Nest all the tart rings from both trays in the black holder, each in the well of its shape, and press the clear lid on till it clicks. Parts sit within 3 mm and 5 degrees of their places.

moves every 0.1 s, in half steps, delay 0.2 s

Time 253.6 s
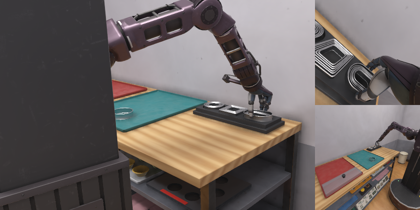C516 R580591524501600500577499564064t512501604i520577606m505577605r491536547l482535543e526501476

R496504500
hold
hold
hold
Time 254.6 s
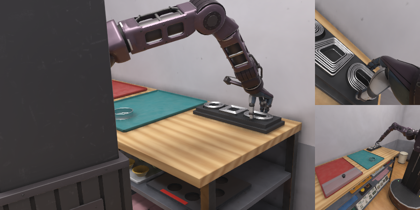C516 R580592523500600501576499564064t512501605i520577606m505578605r491536547l482535543e527503473

R496500502t499501500i500499500m500499500
Rt499498500i500502500m500502500
Rt499496500i500504500m500504500
R494488502t499493500i500508500m500510500r500499501l500500501
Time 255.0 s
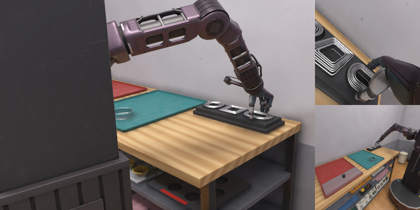C516 R581592523501600501577499564066t513499604i520578606m505578605r491536547l482535543e528505470

R492466502t500491499i500508499m500513500r500498503l501498502
R478446505500496500500i500506499m500510500r500499505l500498504
R447440517500488500500i500503499m500503500l500499503
R414452529500482500500r500500502l500500502e482444493
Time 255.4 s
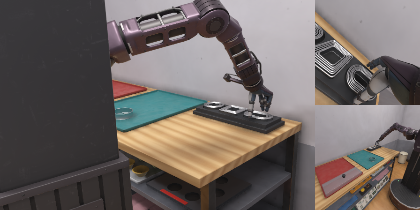C516 R580587524500600501576499565081t512491604i520586605m505590606r491534550l482533545e527502468

R392474538500476500500r500500502l501500501e486460495
R382492542500474502500l501500501e497488484
R380500542500474502500r500500502l500500501e503504482
R382500540500474500500r500500502l500500501
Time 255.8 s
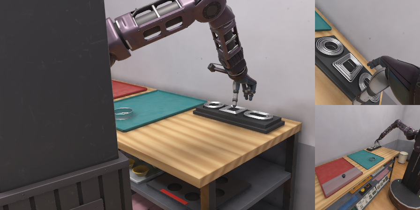C516 R561581530501600500566499575081t512489603i520589604m505590606r491534553l482533547e525494465

R382500540500472500500l500500501
R382500542500472502500l500500501
R382500542500474502500r500500501l500500501
R382500542500474502500l500500501
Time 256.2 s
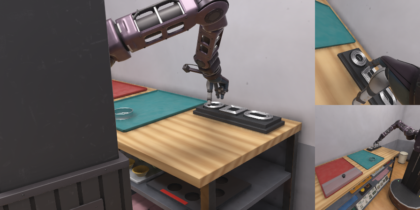C516 R539580538501600501551499586081t512489603i520589604m505590606r491534555l482533549e526496464

R382500542500474500500l501500501
R384500542500472500500
R382500542500472500500
R382500542500472502500
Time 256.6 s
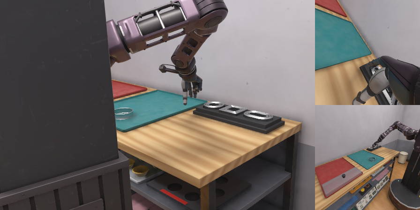C516 R514581547500600501533499594081t512489603i520589604m505590606r491534555l482533550e526500470

R382500542500474502500
R384500540500474500500
R384500540500474500500
R382500542500472500500
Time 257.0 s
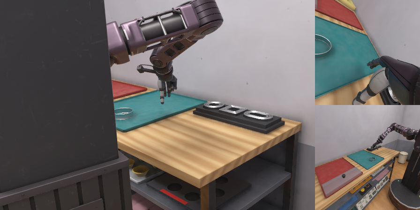C516 R492581555500600500516500599081t512489603i520589604m505590606r491534555l482533550e525506481

R384500542500474500500
R384500540500474500500
R386502540500474500500
R398512535500476500500
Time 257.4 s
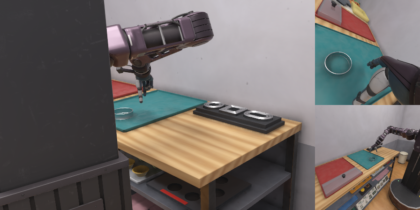C516 R472581562500600500501500600081t512489603i520589604m505590606r491534555l482533550e521517496

R427528524500484500500
R457536514502490500500
R484526505
R496510500
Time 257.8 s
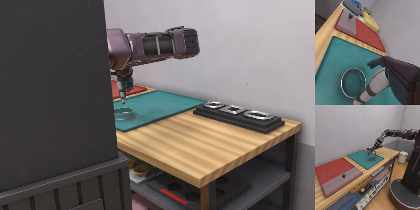C516 R457585568500600500489500599081t512489603i520589604m505590606r491534555l482533550e514526506

hold
hold
hold
hold
hold
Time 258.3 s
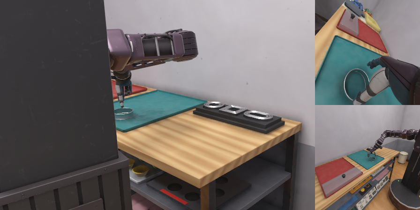C516 R457587568500600500488500599081t512489603i520589604m505590606r491534555l482533550e514527507

R500500498
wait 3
R500520496
R500538496498500500500
R500546496
R498538498
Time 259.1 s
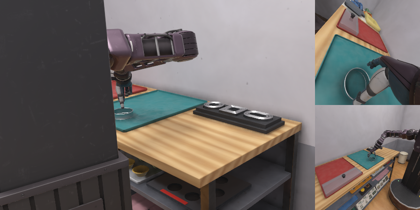C516 R457591567500600500488500599081t512489603i520589604m505590606r491534555l482533550e514528507

R498520500
R498508500
hold
hold
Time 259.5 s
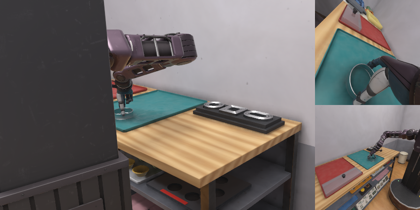C516 R457595568500600499488501599081t512489603i520589604m505590606r491534555l482533550e513529507

Rt500505501i500495501m500495500
hold
Rt500501501
Rt500506502m500501500
Rt501512503i499496501m500499500r500500499l500500499
Rt501518504i499495502m500496501r500500497l500500498
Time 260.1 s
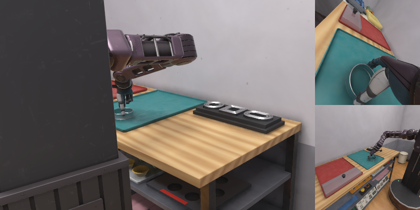C516 R457595568500600499488501599081t512490603i520586605m505586605r491534555l482533550e513529507

R500486498i499493502m500494501
R500462498t500514502i499491502l501500498
R508434498500502500500r500500498l501501498
R522412497500504500500r500500498
